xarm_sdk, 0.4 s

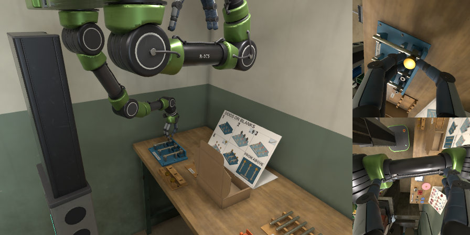R 261 -219 1630, 0 0 -100, 100 0 0, 126, tips 0 -75 146, 12 74 147, -12 74 147. L 591 373 940, -23 -3 -97, 96 13 -23, 20, tips 0 19 145, 12 -18 147, -12 -18 147. Base. Camera -189 -737 1642, 55 74 -39, 80 -60 0
right.set_servo_cartesian([260.7, -218.7, 1630.4, 179.9, 0.0, 90.0])
right.set_gripper_position(850)
right.move_thumb(0.0, -74.8, 145.6)
right.move_index(11.5, 73.6, 146.7)
right.move_middle(-11.5, 73.6, 146.7)
left.set_servo_cartesian([591.5, 372.6, 939.9, -166.5, -0.2, 97.7])
left.set_gripper_position(133)
left.move_thumb(0.0, 19.1, 145.4)
left.move_index(11.5, -18.0, 146.9)
left.move_middle(-11.5, -17.6, 146.9)
base.move(0.0, 0.0, 0.0)

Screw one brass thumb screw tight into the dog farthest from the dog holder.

right.set_servo_cartesian([261.2, -218.5, 1630.3, 179.9, -0.1, 90.0])
left.set_servo_cartesian([591.0, 371.0, 939.6, -166.0, -0.1, 67.2])
left.set_gripper_position(13)
left.move_thumb(0.0, 8.8, 141.1)
left.move_index(11.5, -9.7, 143.3)
left.move_middle(-11.5, -9.7, 143.5)
base.move(0.0, -0.1, 0.0)
